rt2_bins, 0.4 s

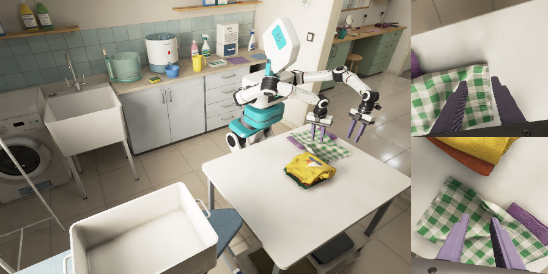R 472 -10 113, 5 17 -98, -96 -27 -10, 37. L 593 157 115, 3 -15 -99, 97 -23 6, 41. Base. Camera 1049 -1199 952, -68 46 -57, 57 82 -3

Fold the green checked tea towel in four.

0 162 124 119 128 139 75 174 130 119 117 133 134 127 166 128 128 128
